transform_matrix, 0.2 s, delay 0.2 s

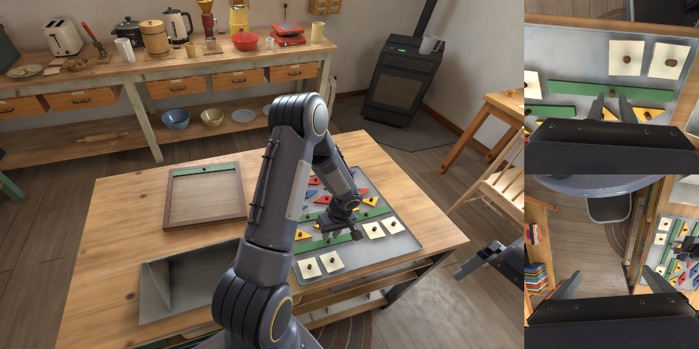R 377 2 398, 0 0 -100, 0 100 0, 110. L 419 346 50, 0 0 -100, -97 23 0, 27. Base. Head 62 46. Camera 11 71 803, 33 61 -72, 88 -47 0
right matrix: -1.000 0.000 -0.001 0.377 0.000 1.000 0.000 0.002 0.001 0.000 -1.000 0.398; gripper: 0.110
left matrix: -0.228 -0.974 -0.002 0.419 -0.974 0.228 0.001 0.346 -0.001 0.002 -1.000 0.050; gripper: 0.027
base: 0.000 0.000 0.000
head: 1.077 0.802

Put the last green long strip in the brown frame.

right matrix: -1.000 0.000 0.000 0.377 0.000 1.000 0.000 0.002 0.000 0.000 -1.000 0.398
left matrix: -0.228 -0.974 -0.002 0.418 -0.974 0.228 0.001 0.346 -0.001 0.003 -1.000 0.031
